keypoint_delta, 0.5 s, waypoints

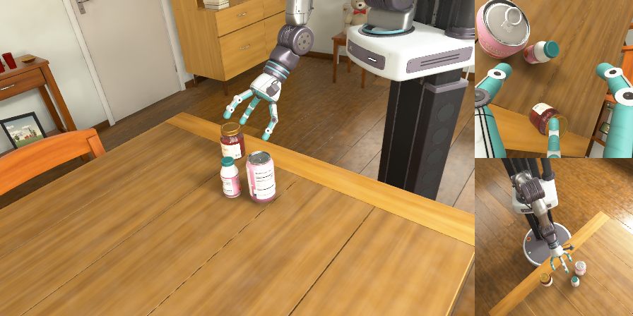R -30 400 735, -60 72 -35, -75 -35 56, 106, tips 0 -60 123, 52 30 123, -52 30 123. Camera 563, -7 56 83, 99 12 0

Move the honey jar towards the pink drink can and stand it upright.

R480526602457497512499492565t500500500i500500500m500500500
